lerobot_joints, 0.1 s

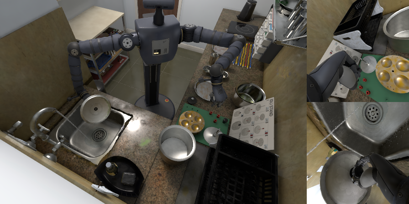R joints 25 93 -103 81 -127 -75 17, 326 -542 122, 78 46 42, 36 21 -91, 31, tips 15 27 124, 24 70 125, 6 74 125, -10 43 56, -22 42 51. L joints 97 50 -97 108 59 -71 69, 585 208 244, 1 0 -100, -100 -9 0, 0, tips 21 -44 80, 17 -47 124, 6 -44 75, -10 -40 66, -22 -39 60. Torso joints 770. Base. Camera 1012 -303 1028, -56 16 -81, 26 96 1
{"right_j1.pos": 25.3, "right_j2.pos": 93.1, "right_j3.pos": -103.2, "right_j4.pos": 80.8, "right_j5.pos": -126.6, "right_j6.pos": -74.6, "right_j7.pos": 17.1, "right_grip.pos": 32, "right_thumb_x.pos": 15.2, "right_thumb_y.pos": 26.8, "right_thumb_z.pos": 124.0, "right_index_x.pos": 24.2, "right_index_y.pos": 70.4, "right_index_z.pos": 125.4, "right_middle_x.pos": 6.1, "right_middle_y.pos": 74.2, "right_middle_z.pos": 125.2, "right_ring_x.pos": -10.1, "right_ring_y.pos": 43.0, "right_ring_z.pos": 55.9, "right_little_x.pos": -21.7, "right_little_y.pos": 41.5, "right_little_z.pos": 51.2, "left_j1.pos": 97.0, "left_j2.pos": 50.2, "left_j3.pos": -97.5, "left_j4.pos": 108.0, "left_j5.pos": 59.1, "left_j6.pos": -70.6, "left_j7.pos": 69.5, "left_grip.pos": 0, "left_thumb_x.pos": 21.4, "left_thumb_y.pos": -44.0, "left_thumb_z.pos": 80.4, "left_index_x.pos": 17.3, "left_index_y.pos": -47.1, "left_index_z.pos": 124.3, "left_middle_x.pos": 6.0, "left_middle_y.pos": -43.5, "left_middle_z.pos": 74.5, "left_ring_x.pos": -10.1, "left_ring_y.pos": -40.0, "left_ring_z.pos": 66.3, "left_little_x.pos": -22.5, "left_little_y.pos": -38.9, "left_little_z.pos": 59.8, "t1.pos": 770.4, "forward.pos": 0.0, "left.pos": 0.0, "turn_left.pos": 0.0}

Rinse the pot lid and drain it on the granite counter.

{"right_j1.pos": 25.3, "right_j2.pos": 93.1, "right_j3.pos": -103.2, "right_j4.pos": 80.9, "right_j5.pos": -126.5, "right_j6.pos": -74.7, "right_j7.pos": 17.0, "right_grip.pos": 16, "right_thumb_x.pos": 18.0, "right_thumb_y.pos": 54.6, "right_thumb_z.pos": 114.0, "right_index_x.pos": 21.9, "right_index_y.pos": 54.5, "right_index_z.pos": 121.2, "right_middle_x.pos": 5.9, "right_middle_y.pos": 60.5, "right_middle_z.pos": 121.2, "right_ring_x.pos": -10.2, "right_ring_y.pos": 43.3, "right_ring_z.pos": 55.7, "right_little_x.pos": -21.2, "right_little_y.pos": 41.3, "right_little_z.pos": 51.4, "left_j1.pos": 97.0, "left_j2.pos": 50.3, "left_j3.pos": -97.5, "left_j4.pos": 108.1, "left_j5.pos": 59.1, "left_j6.pos": -70.6, "left_j7.pos": 69.5, "left_grip.pos": 0, "left_thumb_x.pos": 21.3, "left_thumb_y.pos": -44.0, "left_thumb_z.pos": 80.4, "left_index_x.pos": 17.0, "left_index_y.pos": -47.9, "left_index_z.pos": 124.8, "left_middle_x.pos": 5.8, "left_middle_y.pos": -44.0, "left_middle_z.pos": 74.0, "left_ring_x.pos": -10.1, "left_ring_y.pos": -40.0, "left_ring_z.pos": 66.2, "left_little_x.pos": -22.1, "left_little_y.pos": -38.9, "left_little_z.pos": 60.2, "t1.pos": 770.5, "forward.pos": -0.1, "left.pos": 0.0, "turn_left.pos": 0.0}
